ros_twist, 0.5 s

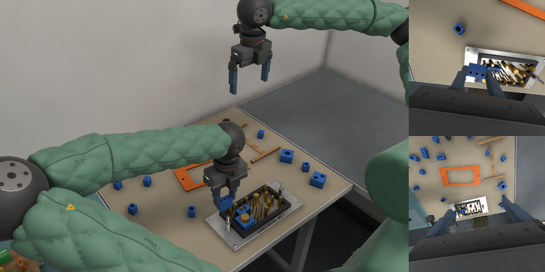R 633 -107 1143, 0 0 -100, 0 -100 0, 110. L 496 91 909, 1 1 -100, -10 -100 -1, 41. Camera -22 534 1653, 64 -47 -61, -60 -80 -1

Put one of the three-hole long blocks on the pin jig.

right_twist: {linear: {x: -0.001, y: -0.003, z: 0.000}, angular: {x: 0.00, y: 0.00, z: 0.00}}
right_gripper: {position: 0.110}
left_twist: {linear: {x: -0.108, y: -0.139, z: -0.025}, angular: {x: 0.00, y: -0.01, z: 0.17}}
left_gripper: {position: 0.031}
